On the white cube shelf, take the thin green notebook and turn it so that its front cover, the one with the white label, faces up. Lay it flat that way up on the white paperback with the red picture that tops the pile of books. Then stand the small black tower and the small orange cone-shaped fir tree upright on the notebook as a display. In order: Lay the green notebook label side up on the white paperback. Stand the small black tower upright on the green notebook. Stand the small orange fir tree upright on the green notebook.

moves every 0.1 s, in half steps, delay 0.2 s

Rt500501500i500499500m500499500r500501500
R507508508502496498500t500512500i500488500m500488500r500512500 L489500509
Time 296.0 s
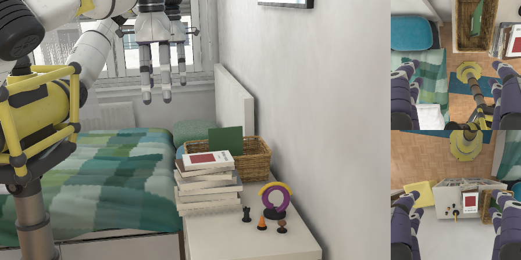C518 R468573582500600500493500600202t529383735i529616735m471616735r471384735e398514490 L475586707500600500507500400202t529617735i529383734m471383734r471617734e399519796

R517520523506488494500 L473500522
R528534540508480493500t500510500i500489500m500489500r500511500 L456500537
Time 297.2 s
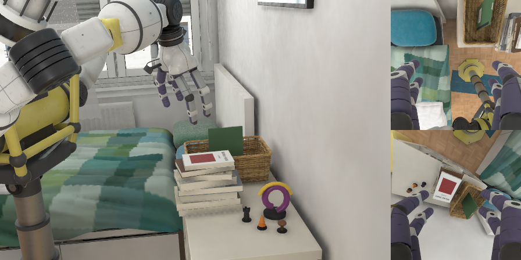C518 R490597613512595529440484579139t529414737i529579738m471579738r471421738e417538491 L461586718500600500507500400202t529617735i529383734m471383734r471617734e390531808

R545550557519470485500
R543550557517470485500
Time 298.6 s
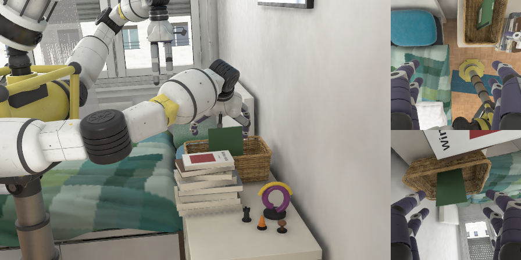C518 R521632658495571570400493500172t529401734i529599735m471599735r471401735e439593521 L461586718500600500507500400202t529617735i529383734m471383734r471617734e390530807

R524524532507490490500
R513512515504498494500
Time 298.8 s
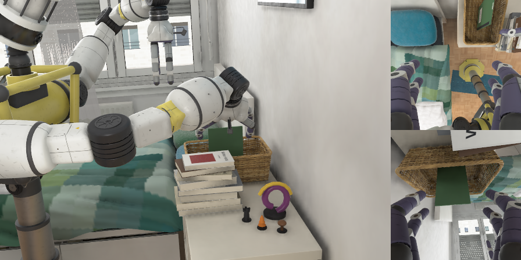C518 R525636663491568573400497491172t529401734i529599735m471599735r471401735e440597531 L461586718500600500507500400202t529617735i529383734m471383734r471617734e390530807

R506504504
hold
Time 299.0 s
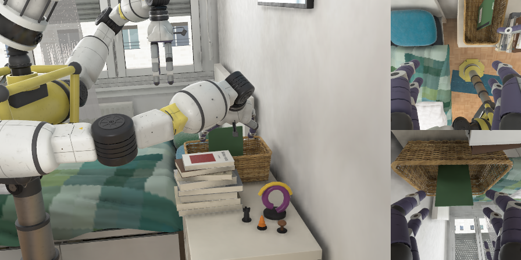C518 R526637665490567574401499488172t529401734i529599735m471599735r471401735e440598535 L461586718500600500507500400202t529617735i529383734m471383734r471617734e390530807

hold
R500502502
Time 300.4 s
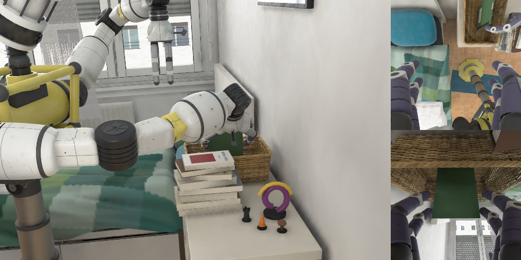C518 R526648674493567574400500491143t529416735i529584735m471585735r471414735e439604539 L461586718500600500507500400202t529617735i529383734m471383734r471617734e390531808

Rt500495500m500496500r500504500
R500496500t500498501i500492501m500490501r500510501
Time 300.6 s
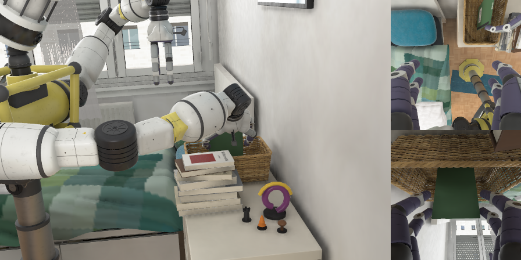C518 R526648674493567574400500491139t529418734i529582735m471586734r471414734e439604540 L461586718500600500507500400202t529617735i529383734m471383734r471617734e390531808

R500476498t500502501i500488501m500484501r500516501
R498454498498502500500t500506501i500488500m500484501r500516501
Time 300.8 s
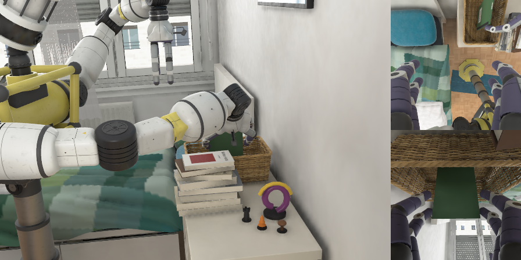C518 R526648674493567574400500490140t529414735i529580735m471585734r471415734e439604540 L461586718500600500507500400202t529617735i529383734m471383734r471617734e390531808

R494432496496510502500
R491422491492520501500
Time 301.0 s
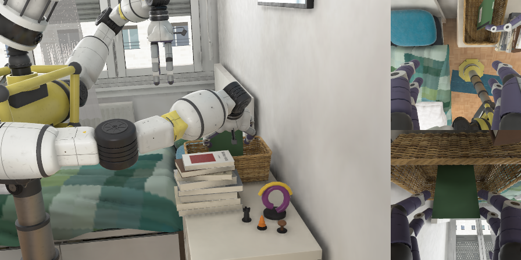C518 R526644674494567574400500491127t529418736i529571735m471584735r471416735e439601539 L461586718500600500507500400202t529617735i529383734m471383734r471617734e390531808

R489424485490526501500i500499500
R487436485490528501500
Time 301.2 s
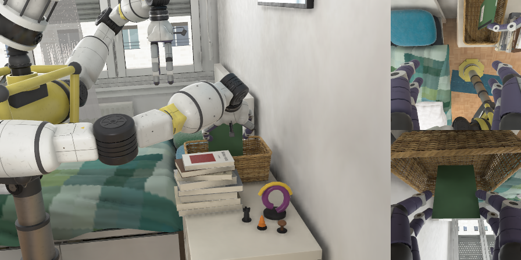C518 R525636673499569572400499499123t529420736i529568735m471584735r471416735e440595535 L461586718500600500507500400202t529617735i529383734m471383734r471617734e390531808

R487440485490530503500
R487442485488528503500t500500499i500512500m500495500r500505500
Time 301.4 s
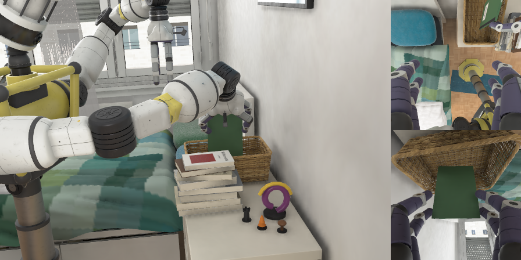C518 R524629672507572569401499511123t529420736i529568735m471584735r471416735e439587529 L461586718500600500507500400202t529617735i529383734m471383734r471617734e390531808

R485440485488528503500m500494500r500506500 L500500500
R487442485488528503500t500500499r500507500
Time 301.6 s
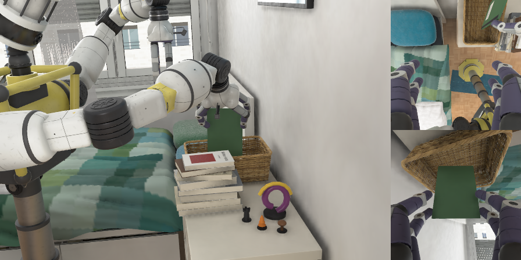C518 R523623670514575564403499522124t529420736i529570735m471584735r471416735e438578526 L461586718500600500507500400202t529617735i529383734m471383734r471617734e390531808

R489446487490526503500m500492500r500508500
R489452489490524503500m500491500r500509500
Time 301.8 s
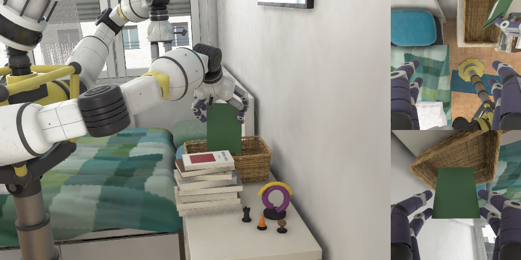C518 R522617668521578559406499534133t529420735i529579735m471585734r471415734e436569524 L461586718500600500507500400202t529617735i529383734m471383734r471617734e390531808

R491464491492516501500m500490500r500510500
R494478496494510502500m500489500r500511500
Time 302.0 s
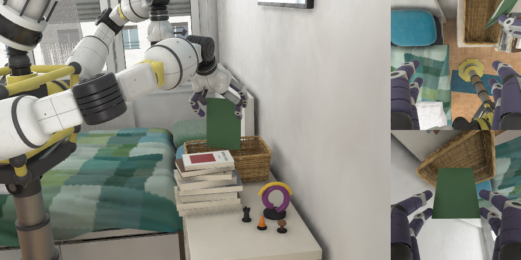C518 R521611666525580554410499543134t529420735i529580735m471585734r471416734e434561525 L461586718500600500507500400202t529617735i529383734m471383734r471617734e390531807

R498492498m500488500
Rm500487501r500512501
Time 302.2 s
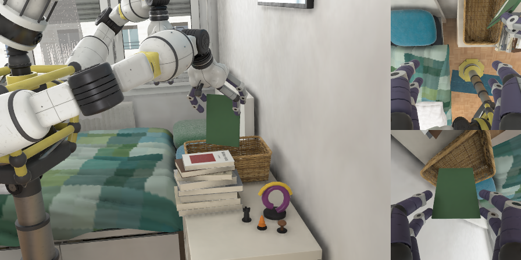C518 R521609665527582551412500547134t529420735i529580735m471585734r471416734e433557526 L461586718500600500507500400202t529617735i529383734m471383734r471617734e390531808

R500498500m500486501r500513501
Rr500514501
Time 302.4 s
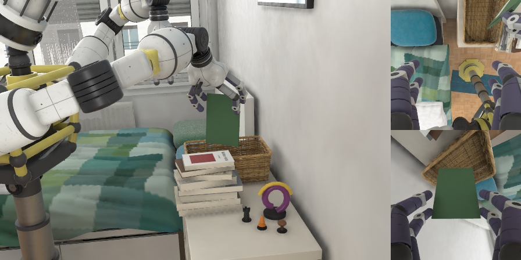C518 R521609665527582550412500547134t529420735i529580735m471584734r471416734e433557526 L461586718500600500507500400202t529617735i529383734m471383734r471617734e390531808

Rm500485501r500515501
Rm500484501r500516501
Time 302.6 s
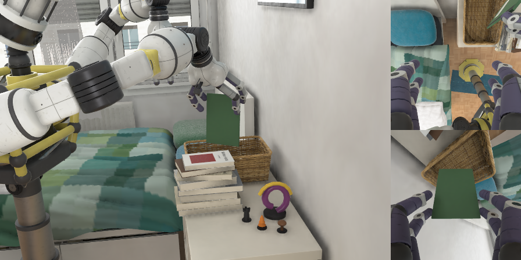C518 R521609665527582550412500547134t529420735i529580735m471584734r471415734e433557527 L461586718500600500507500400202t529617735i529383734m471383734r471617734e390531808

Rr500517501
Rm500483501r500518501
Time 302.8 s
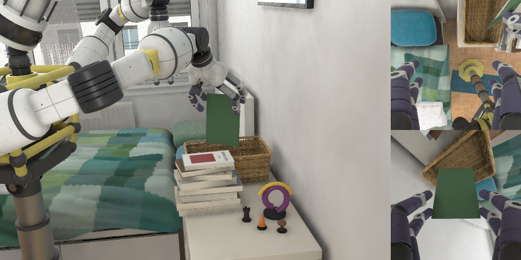C518 R521609666527582550412500547134t529420735i529580735m471584734r471416734e433557527 L461586718500600500507500400202t529617735i529383734m471383734r471617734e390531808

Rm500482501r500519501
Rm500481501
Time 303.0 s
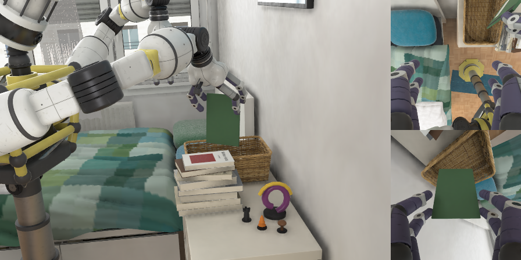C518 R521609666527582550412500547134t529420735i529580735m471584734r471416734e433557527 L461586718500600500507500400202t529617735i529383734m471383734r471617734e390531808

Rm500480500r500520500
Rm500479500r500521500
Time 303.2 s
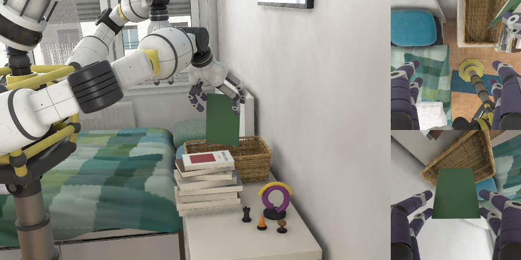C518 R521609666527582550412500547134t529420735i529580735m471584734r471416734e433557527 L461586718500600500507500400202t529617735i529383734m471383734r471617734e390531808

Rm500478500
Rr500522500
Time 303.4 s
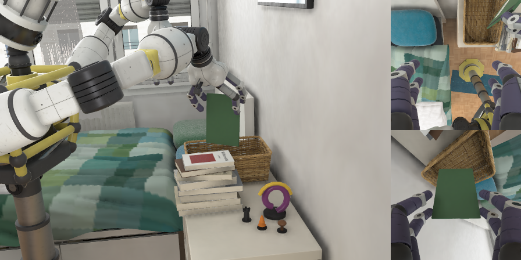C518 R521609665527582550412500547134t529420735i529580735m471584734r471416734e433557527 L461586718500600500507500400202t529617735i529383734m471383734r471617734e390531808

R502498492500504500500m500477500r500523500
R509498481500512500500m500476500r500524500
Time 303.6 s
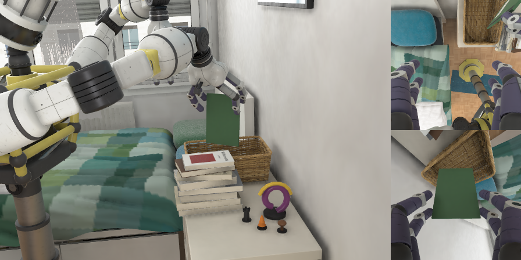C518 R521609665527582550412500547134t529420735i529580735m471584734r471416734e433557527 L461586718500600500507500400202t529617735i529383734m471383734r471617734e390531808

R516496467500522500500m500475500r500525500
R521496455500532498500m500474500
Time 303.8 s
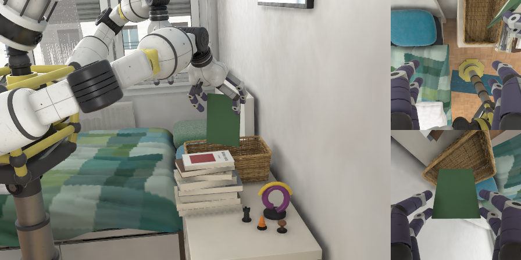C518 R522609664529582549414500551134t529420735i529580735m471584734r471416734e432556525 L461586718500600500507500400202t529617735i529383734m471383734r471617734e390531808

R525496447500536498500r500526500
R523494447500534500500m500473500r500527500
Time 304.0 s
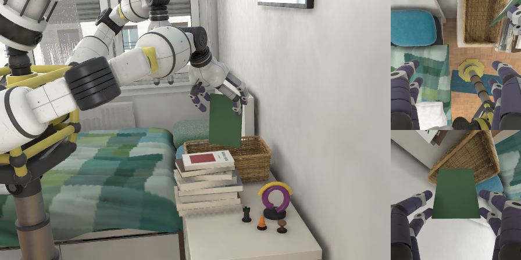C518 R524608659535582545421500561134t529420735i529580735m471584734r471416734e431552522 L461586718500600500507500400202t529617735i529383734m471383734r471617734e390531808

R523494447500534502500m500472500r500528500
R525496445500536500500m500471500
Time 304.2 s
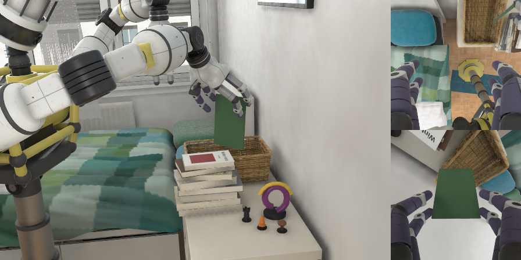C518 R527608653541582541429500571134t529420735i529580735m471584734r471416734e429549520 L461586718500600500507500400202t529617735i529383734m471383734r471617734e390531808

R523496445498536500500r500529500
R519494445498536500500m500470499r500530499
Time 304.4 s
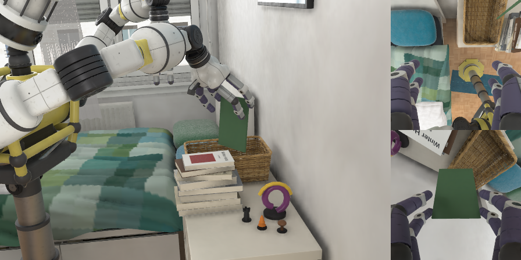C518 R530607647546581535440499580134t529420735i529580735m471584734r471416734e427545518 L461586718500600500507500400202t529617735i529383734m471383734r471617734e390531808

R520494441498536500500m500469499e480458505
R518494439498536500500r500531499
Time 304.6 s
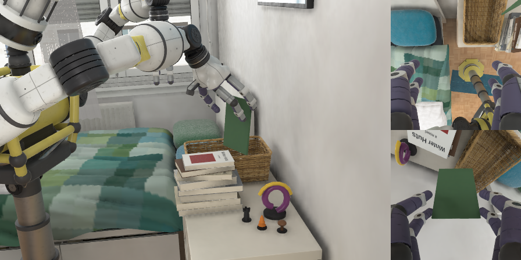C518 R533607640550582529451499587134t529420735i529580735m471584734r471416734e425541518 L461586718500600500507500400202t529617735i529383734m471383734r471617734e390531808

R510492433498536500500m500468499r500532499
R497494422498536500500m500467499r500533499
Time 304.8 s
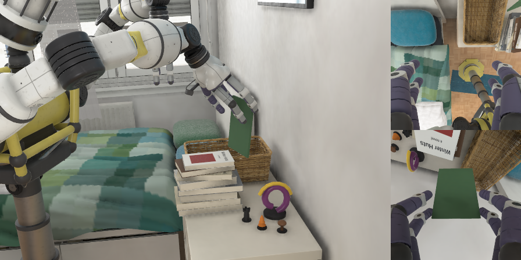C518 R535607633554581522464499593134t529420735i529580735m471584734r471416734e423537518 L461586718500600500507500400202t529617735i529383734m471383734r471617734e390531808

R479494425498530500500m500466499
R458494439498522500500r500534499
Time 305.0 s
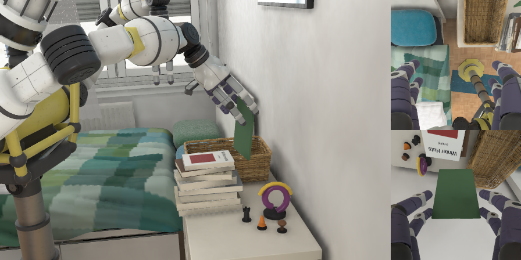C518 R535606625556581514477499597134t529420735i529580735m471584734r471416734e421533516 L461586718500600500507500400202t529617735i529383734m471383734r471617734e390531808

R440496462498512504500m500465499r500535499
R431498482
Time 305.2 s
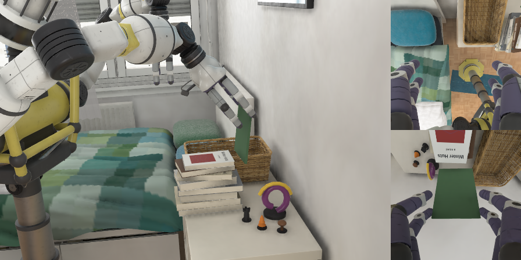C518 R531605617558581509486499599134t529420735i529580735m471584734r471416734e417529512 L461586718500600500507500400202t529617735i529383734m471383734r471617734e390531808

R429500490495500510500m500464499r500536499
R426502493495500514500m500463498r500537499e483480489
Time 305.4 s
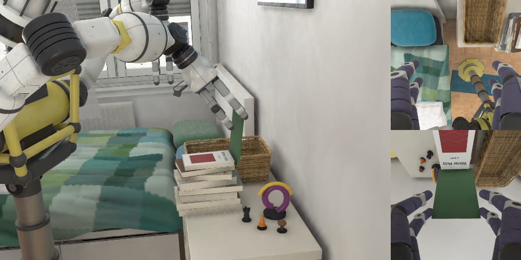C518 R524605615558581508488499599134t529420735i529580735m471584734r471416734e414526508 L461586718500600500507500400202t529617735i529383734m471383734r471617734e390531808

R424506495497500518500m500462498e487484491
R420514495497498522500r500538498e491492489
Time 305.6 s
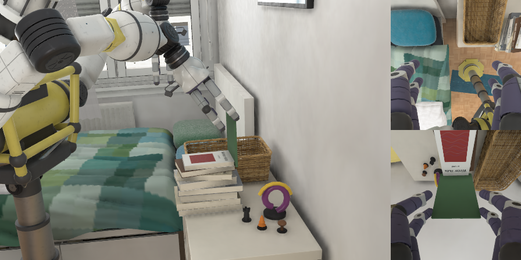C518 R516605614555583507488499599134t529420735i529580735m471584734r471417734e412523506 L461586718500600500507500400202t529617735i529383734m471383734r471617734e390531808

R420524493497498524500m500461498r500539498
R416536491496498528500m500460498
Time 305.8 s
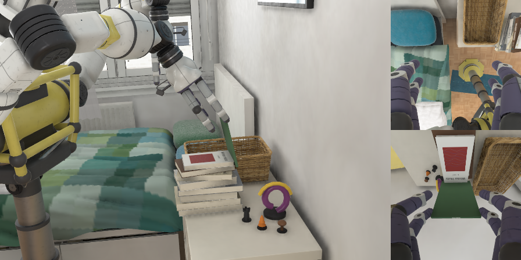C518 R508607613550586506488499599134t529420735i529580735m471584734r471417734e410522504 L461586718500600500507500400202t529617735i529383734m471383734r471617734e390531808

R420546493496498528500r500540498
R428556494496500528500m500459498r500541498
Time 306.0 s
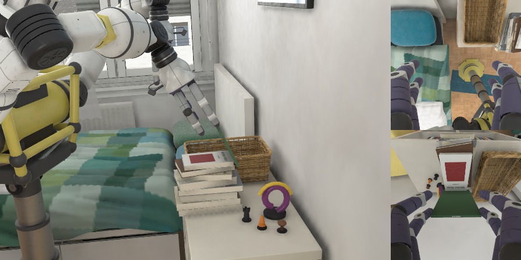C518 R498611612543590506488499599134t529420735i529580735m471583734r471417734e410522502 L461586718500600500507500400202t529617735i529383734m471383734r471617734e390531808

R434566494496500528500m500458497
R442576496496498528500r500542497
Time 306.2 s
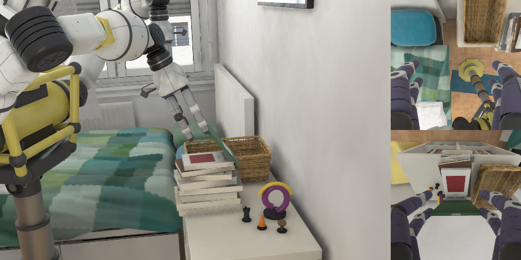C518 R490616611535593505488499599134t529420735i529580735m471584734r471417734e411524501 L461586718500600500507500400202t529617735i529383734m471383734r471617734e390531808

R454582497497498524500m500457497r500543497
R468578498497500520500m500456497
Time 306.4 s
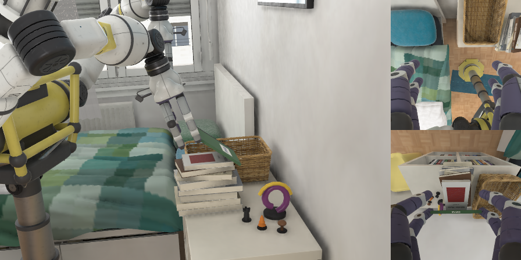C518 R484624610527596504488500599134t529420735i529580735m471583734r471417734e413527500 L461586718500600500507500400202t529617735i529383734m471383734r471617734e390531808

R476568500497500514500r500544497
R484556501m500455497r500545497
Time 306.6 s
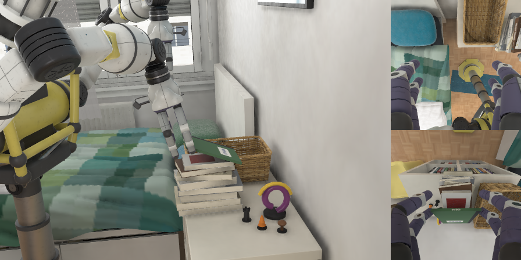C518 R480633609521598503488500599134t529420735i529580735m471583734r471417734e416531501 L461586718500600500507500400202t529617735i529383734m471383734r471617734e390531808

R490546499
R494532500m500454496r500546496
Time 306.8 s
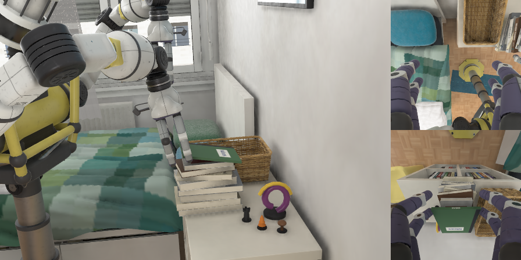C518 R478639609518598502488500599134t529420735i529580735m471583734r471417734e418534501 L461586718500600500507500400202t529617735i529383734m471383734r471617734e390531808

R498520500t500486500i500514500m500467501r500533501
R500510500i500515500m500470502r500530502
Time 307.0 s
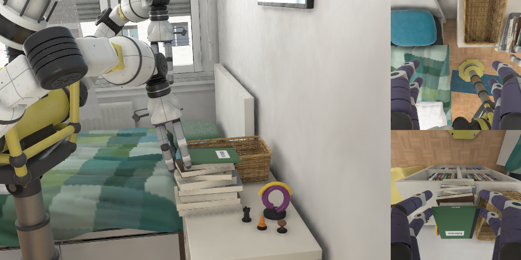C518 R477643609518598502488500599134t529420735i529580735m471583734r471417734e418535501 L461586718500600500507500400202t529617735i529383734m471383734r471617734e390531808

Rt500488500m500472503r500528503
Rm500474503r500526503
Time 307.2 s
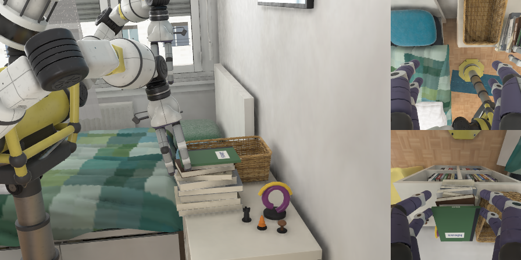C518 R477644609518598502488500599155t529409735i529590735m471583735r471416735e419536501 L461586718500600500507500400202t529617735i529383734m471383734r471617734e390531808

Rm500476502r500524502
Rm500478502r500522502
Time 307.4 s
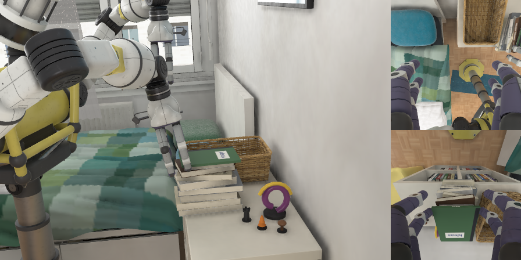C518 R477644609518598502488500599163t529406735i529594735m471584736r471416736e419535501 L461586718500600500507500400202t529617735i529383734m471383734r471617734e390531808

Rm500480501r500520501
Rm500483501r500518501
Rm500485501r500516501
Rm500487501r500514501
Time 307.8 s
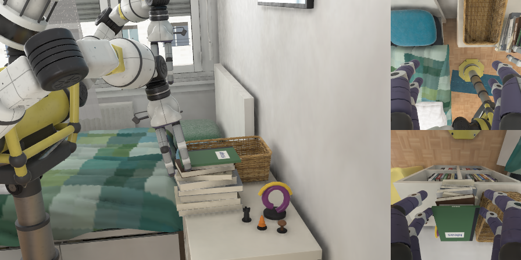C518 R477644609518598502488500599163t529406735i529594735m471584737r471416737e419535501 L461586718500600500507500400202t529617735i529383734m471383734r471617734e390531808

Rt500493500i500507500m500496502r500505502
Rt500491500i500509500m500501502r500500502
R500502500m500504501r500496501
Rm500507500r500493500
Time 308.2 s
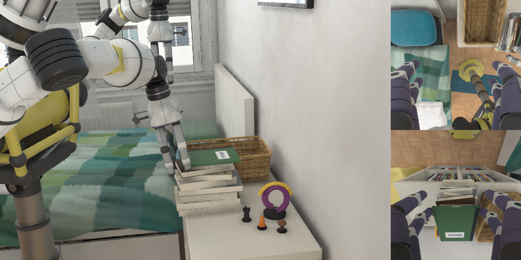C518 R477644609518598502488500599174t529400735i529600735m471585738r471415738e419535501 L461586718500600500507500400202t529617735i529383734m471383734r471617734e390531808

Rm500510499r500491499
Rm500513497r500487497
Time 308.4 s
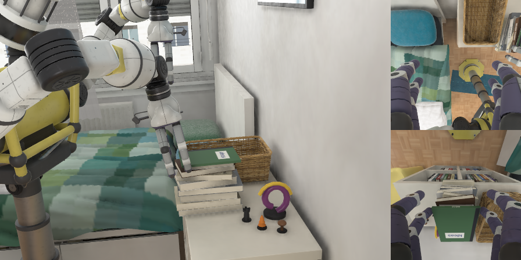C518 R477644609518598502488500599180t529397735i529603735m471588738r471412738e419536501 L461586718500600500507500400202t529617735i529383734m471383734r471617734e390531808

Rm500511497r500489497
hold
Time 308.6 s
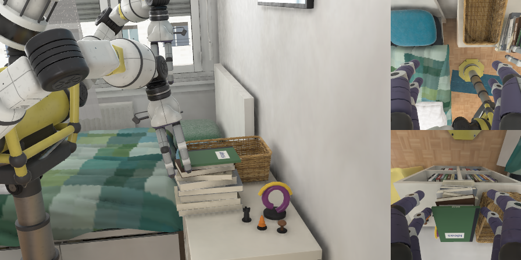C518 R477644609518598502488500599180t529397735i529603735m471595737r471405737e419536501 L461586718500600500507500400202t529617735i529383734m471383734r471617734e390531807

R500490500500498500500r500496499
R500468500500494502500
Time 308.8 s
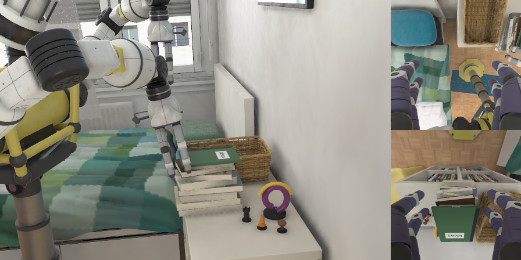C518 R477644609518598502488500599181t529397735i529603735m471601735r471399735e419536501 L461586718500600500507500400202t529617735i529383734m471383734r471617734e390531807

R504444494500486502500t500513500i500492500m500492500r500508500
R513432483498480504500t500514500i500490500m500489500r500511500
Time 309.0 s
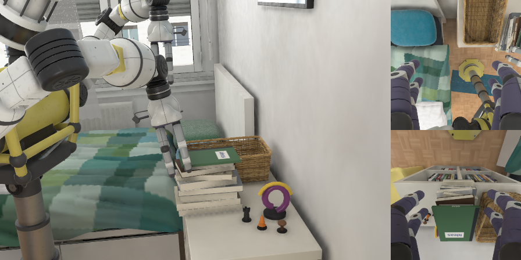C518 R477641609517598502486500599181t529397735i529603735m471602735r471398735e418535501 L461586718500600500507500400202t529617735i529383734m471383734r471617734e390531808

R526440472498476506500i500490500m500489500r500511500
R534464462498476506500t500505500i500490500m500489500r500511500
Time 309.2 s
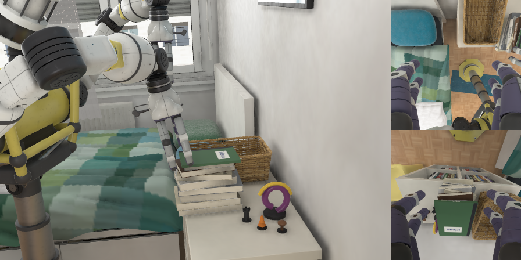C518 R478634608516599503478501598164t529407735i529597735m471595735r471405735e417534499 L461586718500600500507500400202t529617735i529383734m471383734r471617734e390531808

R541486452496478504500t500503500i500490500m500489500r500511500
R543498449496480504500t500503500i500490500m500489500r500511500
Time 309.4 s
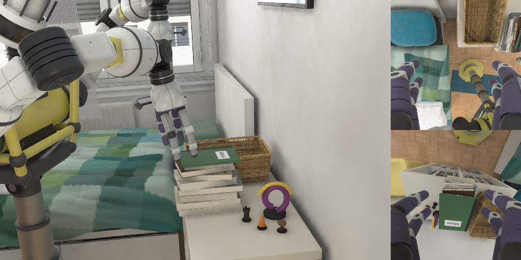C518 R482629604514599504469501595155t529411735i529592735m471590735r471410735e417535496 L461586718500600500507500400202t529617735i529383734m471383734r471617734e390531808

R541504450498480502500t500506500i500489500m500489500r500511500
R541508450498480502500t500507500i500489500m500489500r500511500
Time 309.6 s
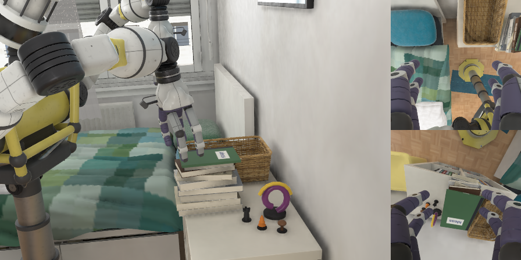C518 R486628598512599504461501592147t529413735i529585735m471582735r471418735e418538493 L461586718500600500507500400202t529617735i529383734m471383734r471617734e390531808

R541506450496482502500t500508500i500489500m500489500r500511500
R543504449496480502500t500508500i500489500m500489500r500511500
